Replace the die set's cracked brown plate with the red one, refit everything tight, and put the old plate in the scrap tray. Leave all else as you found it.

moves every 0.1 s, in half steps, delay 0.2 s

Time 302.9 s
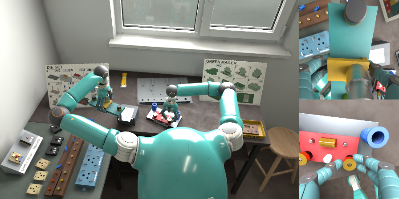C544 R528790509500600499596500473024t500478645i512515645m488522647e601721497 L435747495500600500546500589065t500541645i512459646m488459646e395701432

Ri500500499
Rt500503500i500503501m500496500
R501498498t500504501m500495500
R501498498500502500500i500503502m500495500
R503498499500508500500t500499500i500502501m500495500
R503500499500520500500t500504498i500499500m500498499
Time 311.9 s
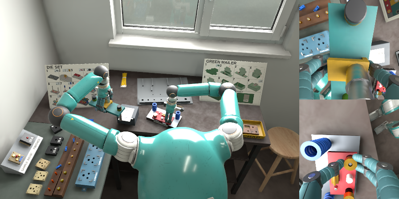C544 R529791508500600500443500418017t500483645i512515646m488519646e602723496 L435747495500600500546500589065t500541645i512459646m488459646e395701432

R497498501500614500500
R497498501500614500500
R499498502501614498500
R498498504501612498500e497498501
R498498504500614500500
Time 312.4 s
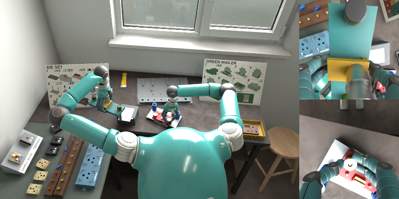C544 R529791507499600499400499507017t500483645i512515646m488518646e602724496 L435747495500600500546500589065t500541645i512459646m488459646e395701432

R500498504502616501500
R500498504501614498500e500500500
R500498504501614498500
R502498505501612498500
R503498503501614498500
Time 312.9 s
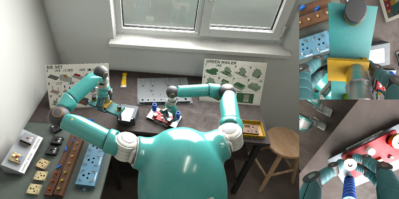C544 R528791507499600499456500590017t500483645i512514646m488518646e602724497 L435747495500600500546500589065t500541645i512459646m488459646e395701432

R503498503501614498500e500498500
R505498504501614498500
R505498504500614500500
R506498502500614500500e503502499
R506498502499612497500
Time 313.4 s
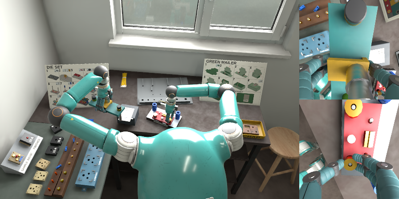C544 R527791508499600500555501583017t500482645i512514646m488518646e602726496 L434747495500600500546500589065t500541645i512459646m488459646e395701432

R506498501499604497500
R504498500500568500500
R504498500500526500500
hold
hold
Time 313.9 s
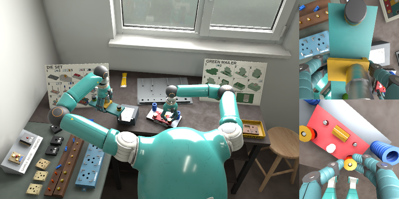C544 R528791508499600499599501517017t500482645i512514646m488518646e602726496 L434747495500600500546500589065t500541645i512459646m488459646e395701432

R501500498500500500500
hold
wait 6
Rt500515494i500491496
R503498499500498500500t500507497i500495498m500495498
R503498497500488500500t500499500i500500501m500501500
